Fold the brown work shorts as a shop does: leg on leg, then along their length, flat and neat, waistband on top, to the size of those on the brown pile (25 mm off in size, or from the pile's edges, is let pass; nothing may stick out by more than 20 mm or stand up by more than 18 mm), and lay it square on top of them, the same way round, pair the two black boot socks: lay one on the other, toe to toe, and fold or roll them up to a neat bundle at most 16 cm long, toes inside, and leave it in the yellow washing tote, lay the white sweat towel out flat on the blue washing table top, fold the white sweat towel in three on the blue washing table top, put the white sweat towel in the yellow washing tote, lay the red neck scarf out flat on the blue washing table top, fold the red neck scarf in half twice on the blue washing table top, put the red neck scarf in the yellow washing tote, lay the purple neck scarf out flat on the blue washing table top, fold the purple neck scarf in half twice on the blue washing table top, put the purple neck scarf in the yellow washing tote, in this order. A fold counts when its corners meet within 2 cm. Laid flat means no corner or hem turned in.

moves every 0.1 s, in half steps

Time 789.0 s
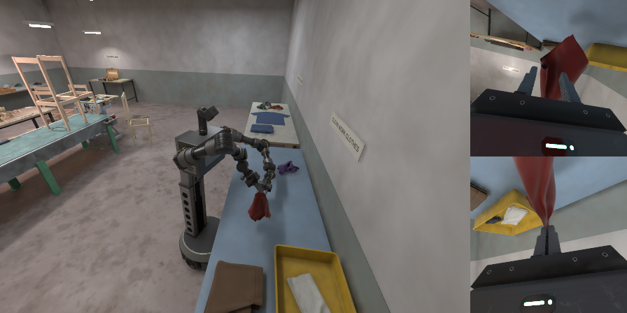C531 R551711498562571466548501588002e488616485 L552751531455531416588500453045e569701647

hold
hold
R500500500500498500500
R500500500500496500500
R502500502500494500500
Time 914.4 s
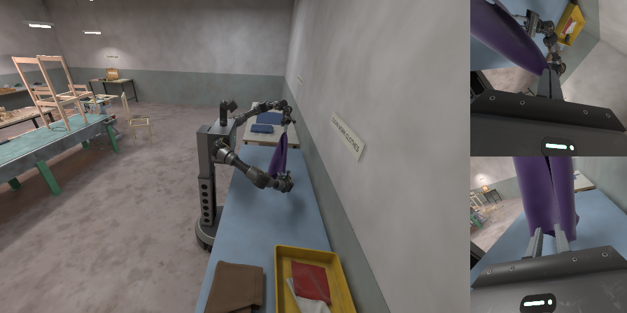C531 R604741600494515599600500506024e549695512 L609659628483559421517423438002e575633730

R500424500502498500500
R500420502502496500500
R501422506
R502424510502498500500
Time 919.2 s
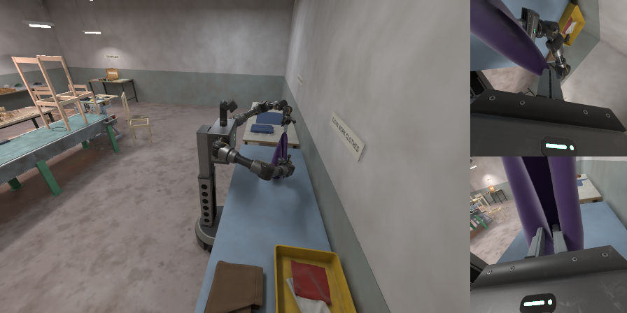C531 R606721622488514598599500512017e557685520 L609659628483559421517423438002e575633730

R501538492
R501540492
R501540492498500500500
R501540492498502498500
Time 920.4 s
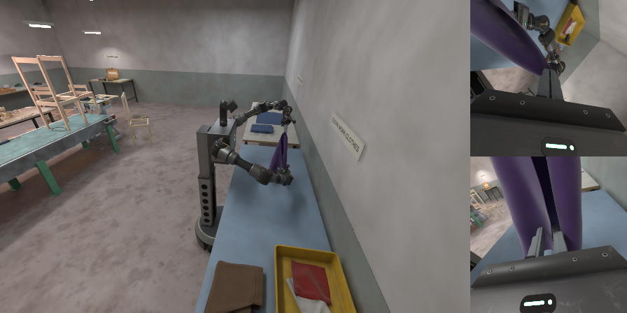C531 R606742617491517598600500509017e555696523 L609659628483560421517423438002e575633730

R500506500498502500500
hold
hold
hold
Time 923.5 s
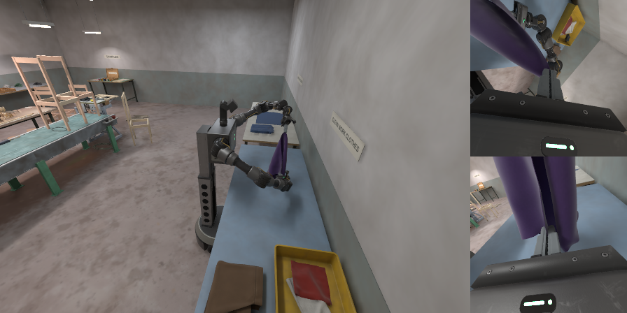C531 R606752611495518598600500505002e553702522 L609659628483560421517423438002e575633730

R508500501
hold
hold
hold
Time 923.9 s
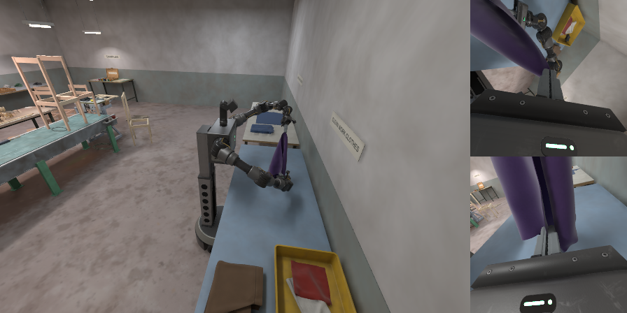C531 R607752611495518598600500505002e553702523 L609659628483560421517423438002e575633730

hold
hold
hold
hold
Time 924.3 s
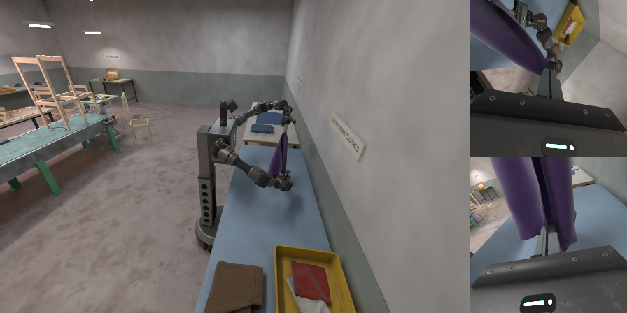C531 R607752611495518598600500505002e553702523 L609659628483560421517423438002e575633730

hold
hold
hold
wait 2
R500498498500502498500 L500500502500498500500
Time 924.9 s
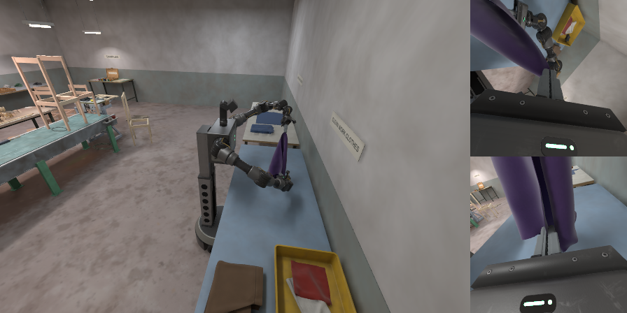C531 R607752611495518598600500505002e553702523 L609659628483560421517423438002e575633730

R501494494497502496500 L503498504
R502488488493504495500 L506498509500494502500
R505482483489506494500 L508496513498492502500
R506474477485508492500e501444465 L511496517498488502500
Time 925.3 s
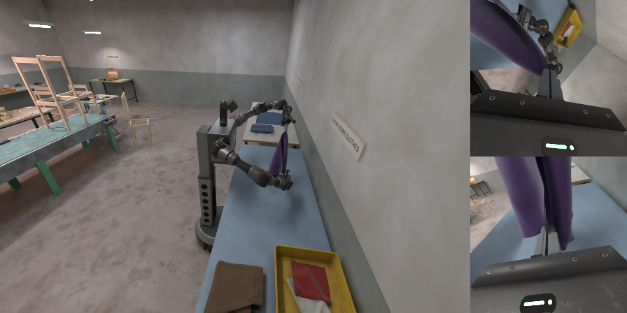C531 R608749608499523597600497502002e553698519 L611659630486559420521423440002e575634731

R507468470480510491500e502432463 L513496520498486502500
R510464462478512489500 L518496525498484502500
R511462458476514488500 L522498527498482502500
R515458457476514488500 L524498525498482502500
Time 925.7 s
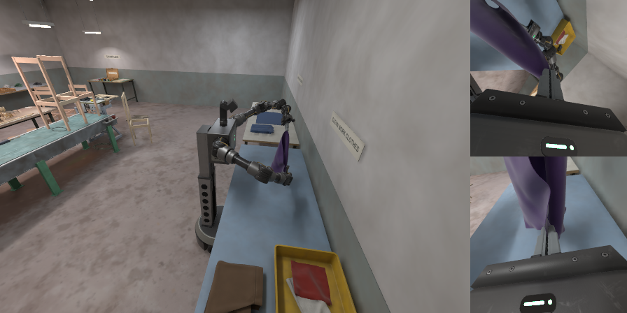C531 R610742601510538592599488494002e551683511 L615658635495558419530423443002e573635736

R515456457478512487500 L526498524498484502500
R518458459478510489500 L528498524498484502500
R519460456478510489500 L530500524499484504500
R522458458480510489500 L530500522498486502500
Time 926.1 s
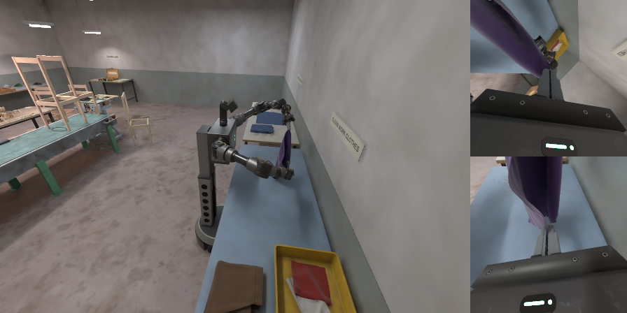C531 R614733592521551584597479488002e549670505 L621658640503557418538423448002e572637739

R521458456480512489500 L532502521498486502500
R520458458480512489500e486438488 L531500519498484502500
R522454458480512489500 L531500519498484502500
R522454462480510489500 L531500517498484502500
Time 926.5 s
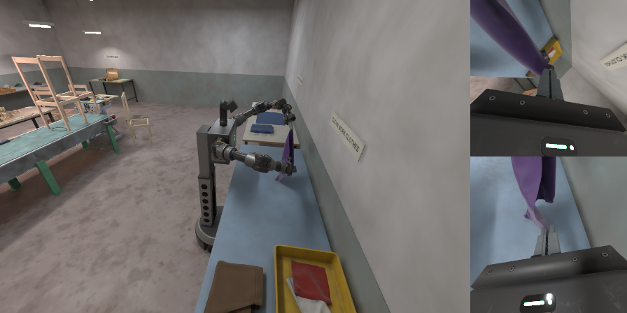C531 R619724583532559574594470484002e546657502 L627658644511556418544423453002e571638740

R523452464478512489500 L531504517499484504500
R522452462478512489500 L531508515498484502500
R520452462478512489500 L529514516498484502500
R521452464478512489500 L529520516496484503500e496508511
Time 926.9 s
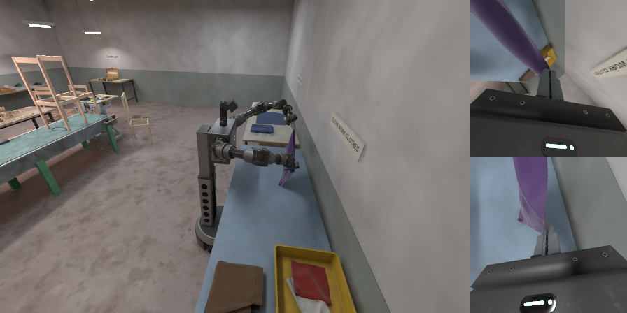C531 R623714575542567561590460482002e543646502 L634661647519555419551424460002e571639741

R521448464478512487500e487442510 L529524516496484503500e498512511
R521448466478512487500e487450508 L529528516498484502500
R523448468478512487500e489462506 L530532513498482502500
R524450470478512489500e494466511 L532532509498482502500
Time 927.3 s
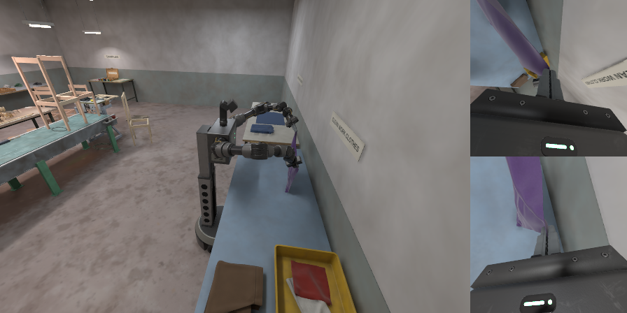C531 R628704568553571546584449482002e540637503 L640667650527554421557424468002e571642743

R526448472478512489500e495458519 L531532503498484502500
R528448473476514488500e498452527 L532530499499482504500
R530450473475516486500e501452532 L532532499497480505500
R530450475473516486500e504456536 L532532497496480503500
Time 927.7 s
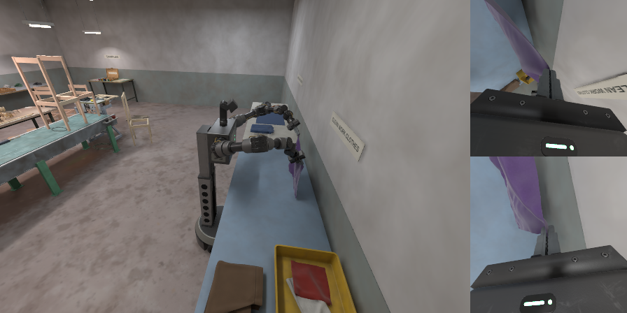C531 R633693562563572528577439483002e540628508 L647674650536554424562425476002e573646742

R531450477473514486500e508466535 L534532497498480502500
R529454481475514486500e509478531 L534528495498482502500
R527460481478512487500 L530528495498484502500
R522470484482510491500 L523524494498486502500
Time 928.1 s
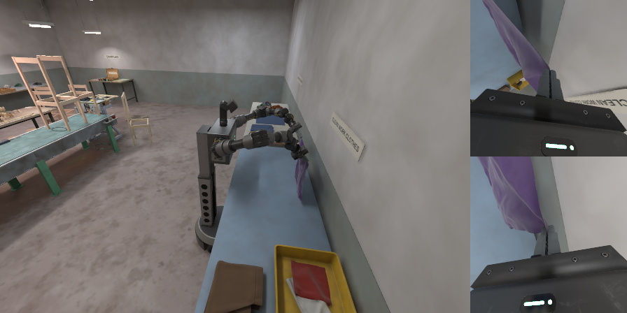C531 R639684558571570510570430487002e541622514 L653680649544554428566426485002e575650740

R518474489485508492500 L519516495498488502500
R511482494491506493500 L514512498
R506488497493504497500 L508508499500496500500
hold
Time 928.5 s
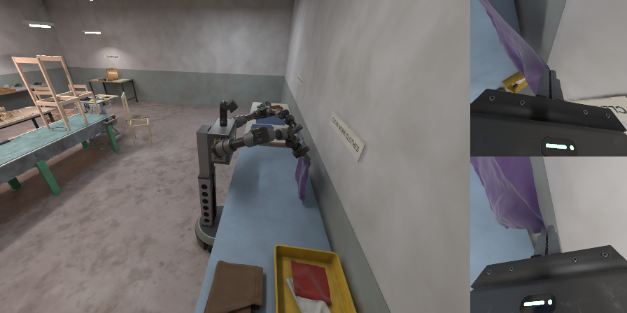C531 R642681557573568502568427489002e542619519 L656682648547554430567427489002e577652738

L500500498500498500500
R500500498
hold
R500500500
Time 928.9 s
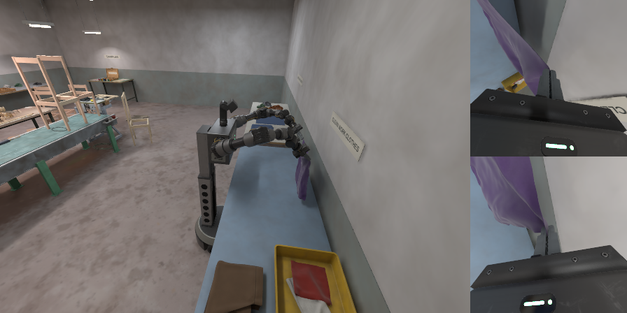C531 R642681557573568502568427489002e542619519 L656682648547554430567427489002e577652738

hold
hold
hold
hold
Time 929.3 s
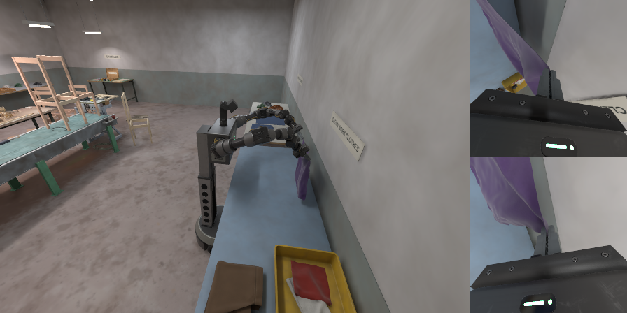C531 R642681557573568502568427489002e542619519 L656682648547554430567427489002e577652738

hold
hold
hold
hold
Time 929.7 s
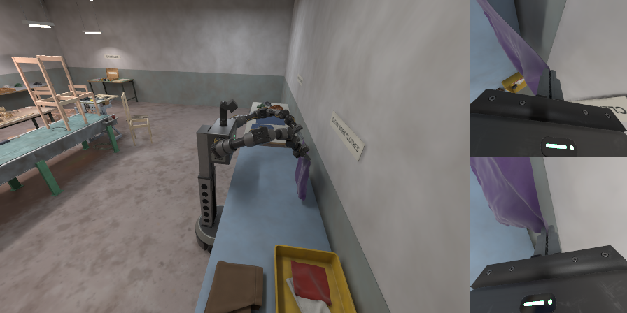C531 R642681557573568502568427489002e543619519 L656682648547554430567427489002e577652738

hold
hold
hold
hold
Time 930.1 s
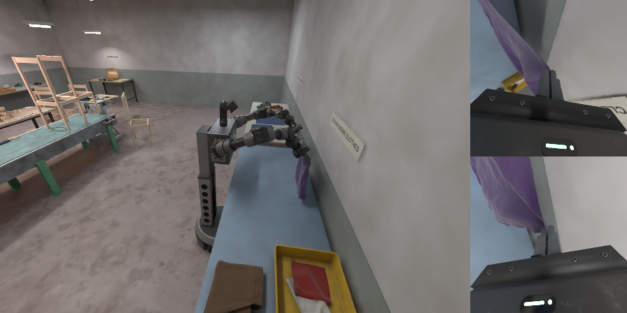C531 R642681557573568502568427489002e543619519 L656682648547554430567427489002e577652738

hold
hold
hold
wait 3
R502502500 L502500500
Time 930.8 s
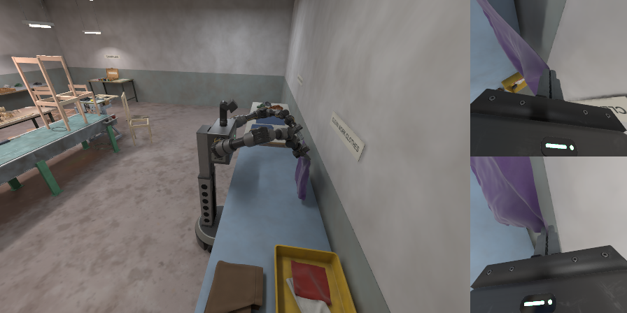C531 R642681557573568502568427489002e542619519 L656682648547554430567427489002e577652738

R506506499 L506502501
R512512496 L512504500
R517520493500500498500 L516508499
R519530493 L520514501
